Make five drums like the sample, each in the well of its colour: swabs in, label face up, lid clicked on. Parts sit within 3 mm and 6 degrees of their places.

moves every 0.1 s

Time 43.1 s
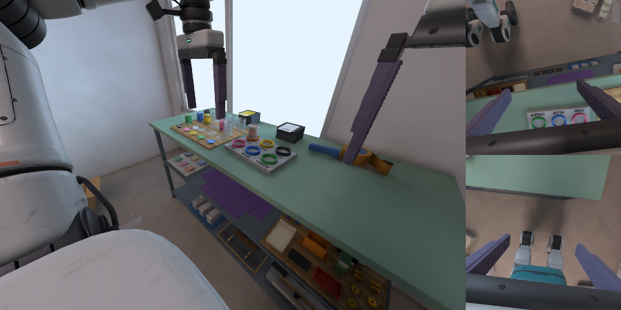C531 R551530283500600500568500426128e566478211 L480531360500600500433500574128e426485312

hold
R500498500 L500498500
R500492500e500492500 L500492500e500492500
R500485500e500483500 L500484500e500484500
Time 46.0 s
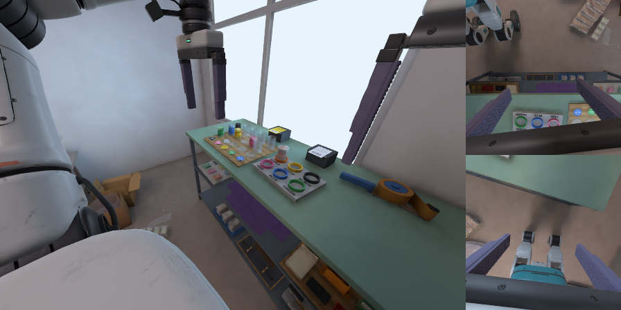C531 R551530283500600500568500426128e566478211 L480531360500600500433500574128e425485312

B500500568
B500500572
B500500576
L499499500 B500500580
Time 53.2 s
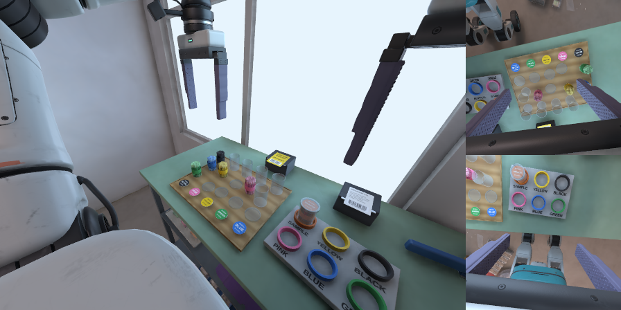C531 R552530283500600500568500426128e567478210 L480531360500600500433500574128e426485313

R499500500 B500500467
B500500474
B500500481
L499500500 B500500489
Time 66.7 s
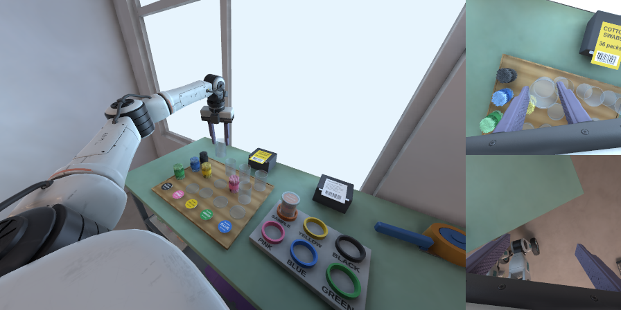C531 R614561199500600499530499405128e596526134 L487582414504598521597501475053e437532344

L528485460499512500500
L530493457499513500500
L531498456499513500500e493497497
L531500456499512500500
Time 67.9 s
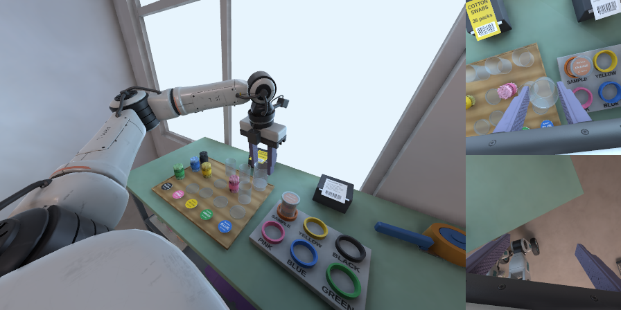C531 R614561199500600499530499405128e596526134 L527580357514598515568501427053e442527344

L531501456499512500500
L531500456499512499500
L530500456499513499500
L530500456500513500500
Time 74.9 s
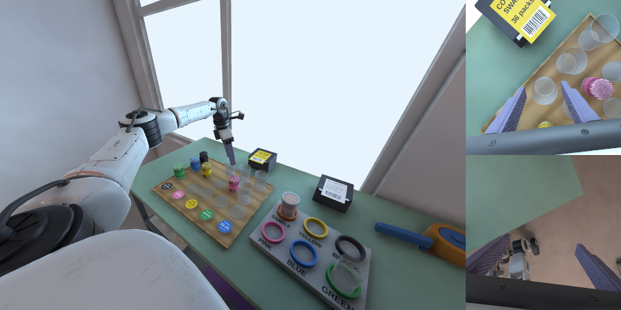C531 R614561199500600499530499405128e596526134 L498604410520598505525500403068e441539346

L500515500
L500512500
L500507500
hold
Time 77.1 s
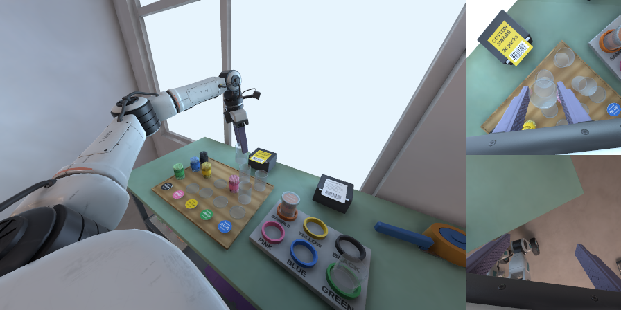C531 R614561199500600499530499405128e596526134 L512579394520598506525501403054e441530345

L534498461
L535500461
L535500461
L535500461
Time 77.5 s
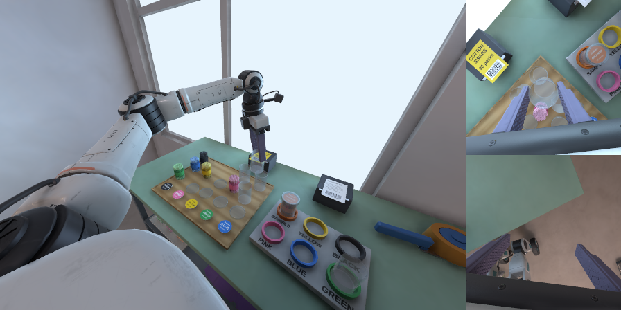C531 R614561199500600499530499405128e596526134 L527579377520598506525501403054e445530345

L534500461e517492500
L534500461
L535499461
L535500461
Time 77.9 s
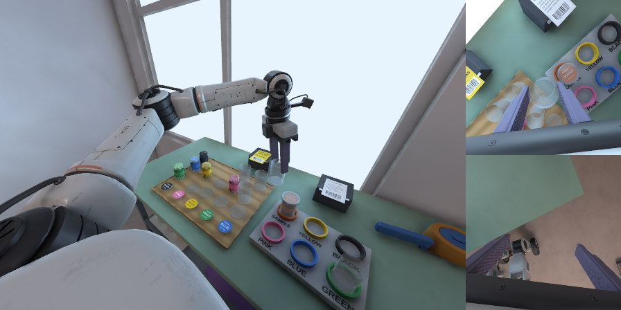C531 R614561199500600499530499405128e596526134 L542579359520598506525501403054e454526345

L534501461
L534500461
L535499461
L535500461
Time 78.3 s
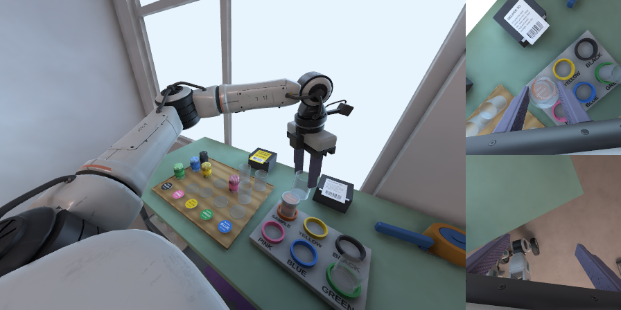C531 R614561199500600499530499405128e596526134 L558579342520598506525500403054e468524344

L533500463e533492490
L527500469
L520499477
L511500488
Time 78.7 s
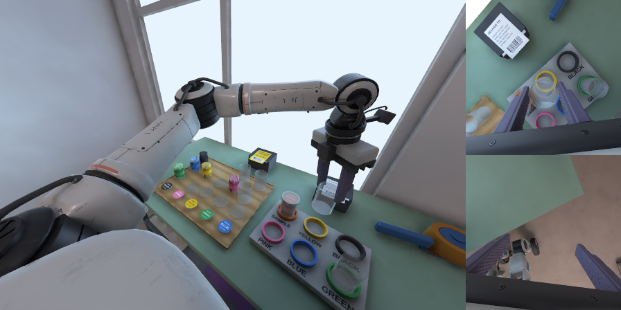C531 R614561199500600499530499405128e596526134 L568579330520598506525501403054e480522339

L504500496
hold
hold
L500509501
L501520502
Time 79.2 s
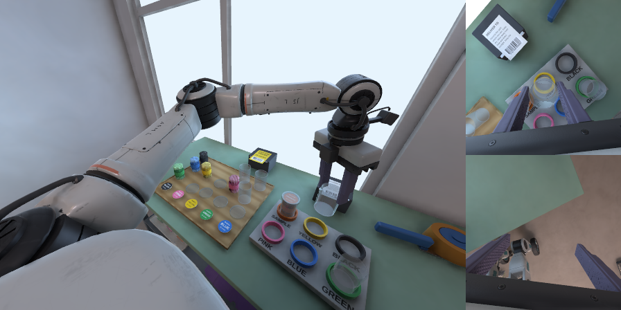C531 R614561199500600500530499405128e596526134 L569580329520598505525500403054e481522339

L501530502
L501534502
L501531501
L500526500
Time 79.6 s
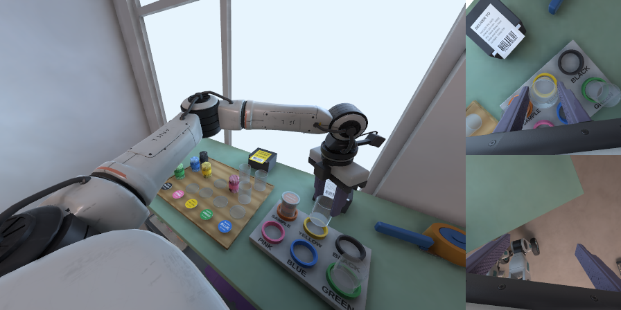C531 R614561199500600499530499405128e596526134 L569594330520598505525500403054e482529341

L500521500
L500518500
L500516501
L500514500500499500510
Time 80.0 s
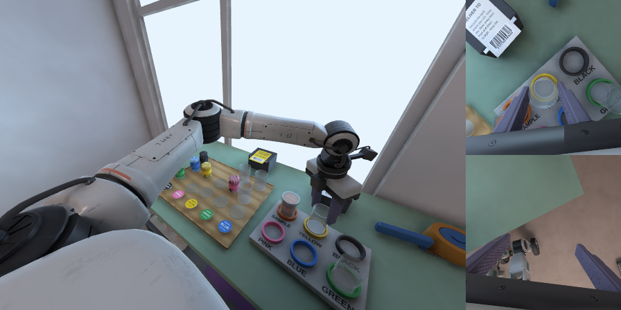C531 R614561199500600500530499405128e596526134 L569602330520598505525500403054e482533341

L500509500500499500509
L500503500
hold
hold
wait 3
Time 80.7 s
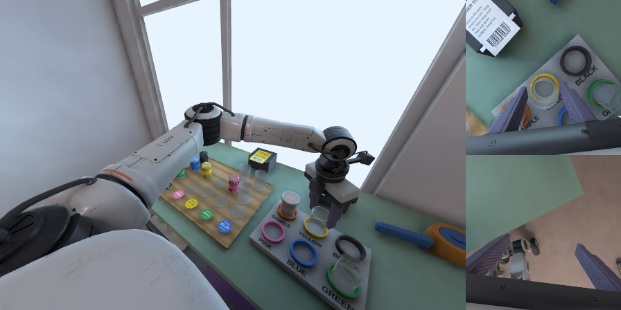C531 R614561199500600499530499405128e596526134 L569605330520598506526500403063e482534341

L499486501500500500506
L497474504
L486475519499500502500
L474485535498500504500
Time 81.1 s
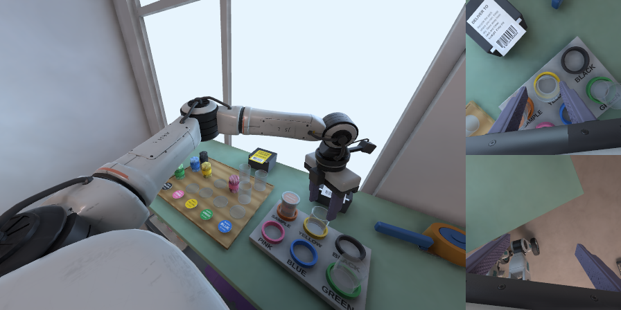C531 R614561199500600500530500405128e596526134 L566597334519598505525500403063e479531342

L468492543498501505500e475495506
L466497544499501505500
L467499544499500505500
L467501544499500505500
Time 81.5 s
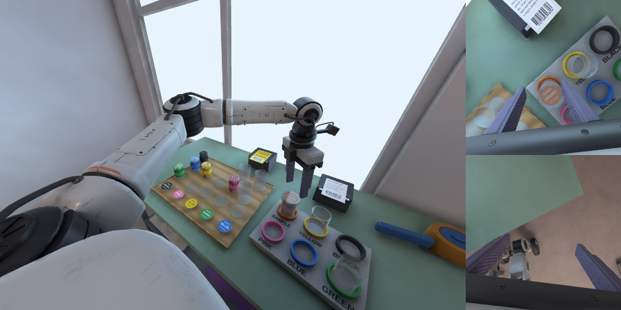C531 R614561199500600500530500405128e596526134 L552594353512599503525499403069e469530344

L468502545499500505500
L468501545499500505500
L468502545499500505500
L470504543500500505500
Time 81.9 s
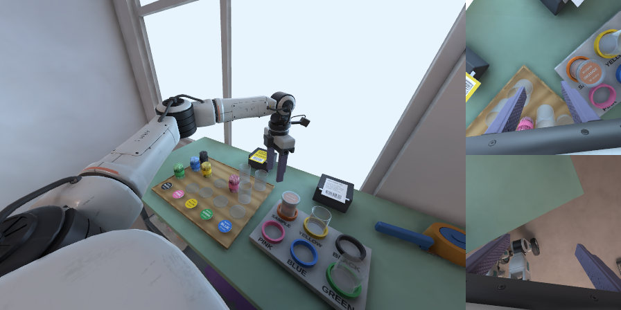C531 R614561199500600500530500405128e596526134 L538595373505600500524499403069e465531345

L476508534500500504500
L483510524500500503500
L492507513
L498502504501500501500
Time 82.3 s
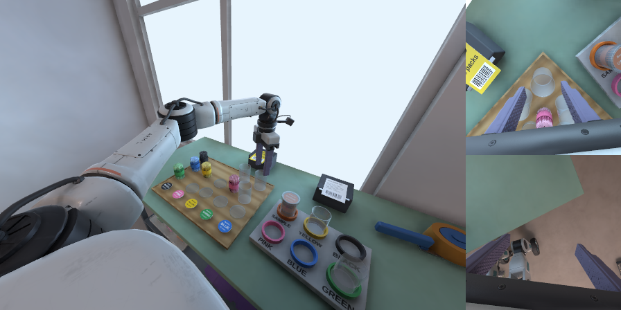C531 R614561199500600500530499405128e596526134 L531598384501600499524499403069e465533346

hold
hold
L501506500
L500513500500499501500
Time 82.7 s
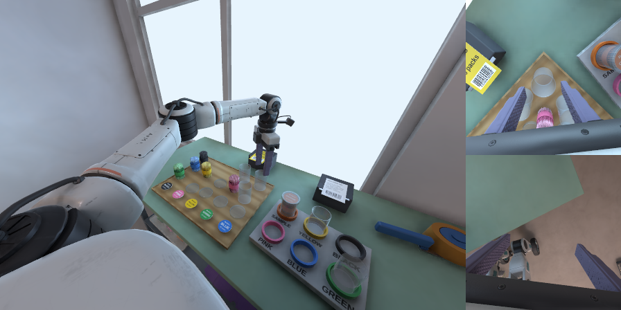C531 R614561199500600500530499405128e596526134 L531599384500600500524500403069e466534346

L500517499
L500517500
L500516500
L500513500
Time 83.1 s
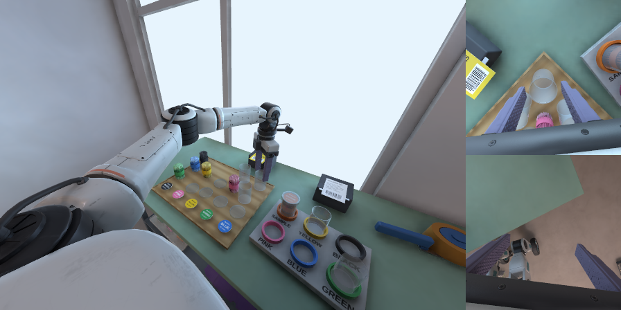C531 R614561199500600499530499405128e596526134 L531606384499600500525500403069e466537346

L500507500
hold
hold
L500500500
L500500500500500500482
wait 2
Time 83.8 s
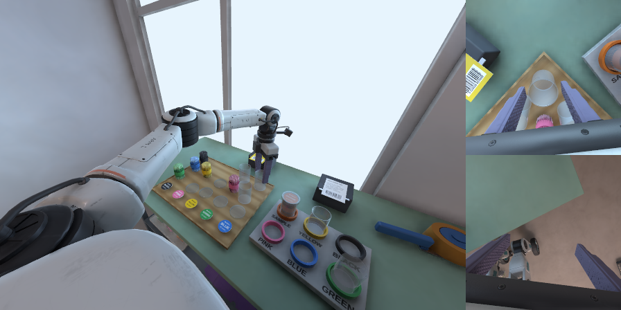C531 R614561199500600499530499405128e596526134 L531608384499600500525500403069e466538346

hold
hold
hold
hold
hold
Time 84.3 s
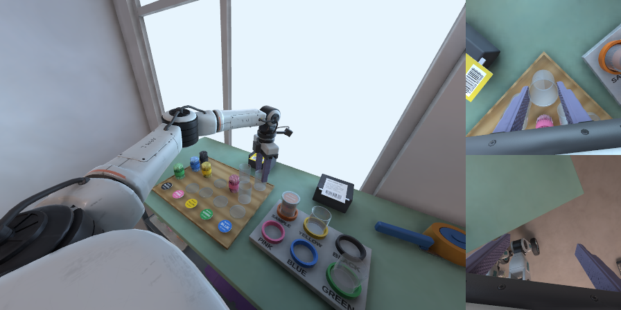C531 R614561199500600499530499405128e596526134 L531608384499600500525500403054e466538346

L501487500500500499500
L502472498
L504458494e502479498
L509453488
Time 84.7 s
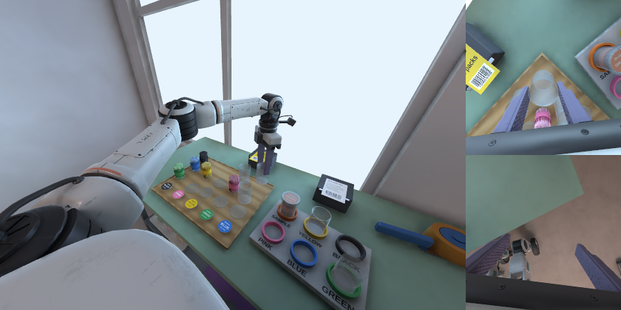C531 R614561199500600499530499405128e596526134 L532595382501600500525500403054e466533345

L516456480
L523464471
L528474465
L531483461
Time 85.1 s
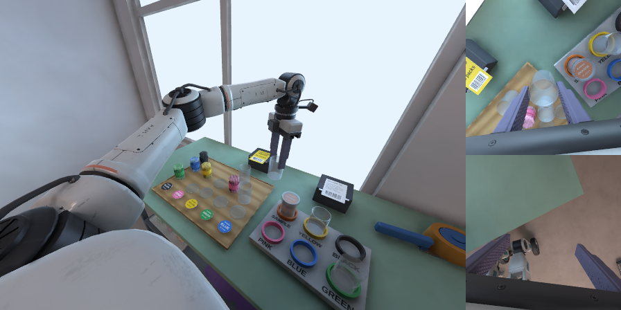C531 R614561199500600499530499405128e596526134 L542581369500600500525500403054e471526343

L533491459
L534496458
L534499457
L533500457
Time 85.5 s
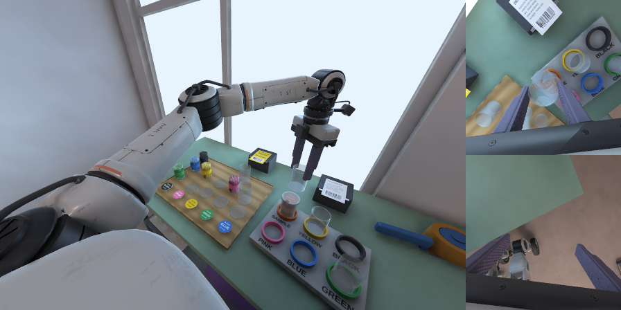C531 R614561199500600499530499405128e596526134 L557579350500600500525500403054e482523339

L533500458
L534500458e530495483
L534500458e531494480
L533500458
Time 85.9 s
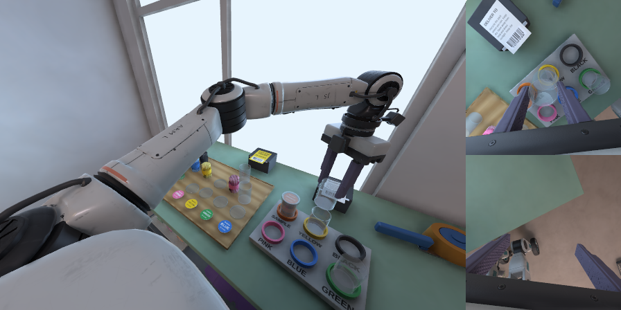C531 R614561199500600499530499405128e596526134 L571579332500600500525500403054e495521332

L533500458
L532500460
L527500466
L521500474
